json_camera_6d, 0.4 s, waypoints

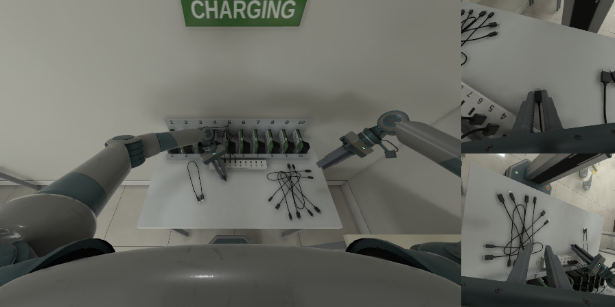R 397 50 668, -55 58 60, -83 -31 -46, 28. L -39 125 859, 36 86 37, -81 48 -32, 15. Base. Head 0 56. Camera 804, 0 -56 -83
{"right": {"position": [0.397, 0.050, 0.668], "rotation": [0.083, 0.752, -0.653, -0.830, -0.310, -0.463], "gripper": 0.028}, "left": {"position": [-0.039, 0.125, 0.859], "rotation": [0.455, 0.187, -0.871, -0.814, 0.483, -0.322], "gripper": 0.015}, "base": [0.000, 0.000, 0.000], "head": [-0.002, 0.977]}

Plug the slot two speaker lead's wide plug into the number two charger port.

{"right": {"position": [0.397, 0.050, 0.669], "rotation": [0.083, 0.752, -0.654, -0.830, -0.310, -0.463], "gripper": 0.028}, "left": {"position": [-0.039, 0.128, 0.863], "rotation": [0.456, 0.188, -0.870, -0.814, 0.483, -0.323], "gripper": 0.013}, "base": [0.000, 0.000, 0.000], "head": [-0.001, 0.976]}
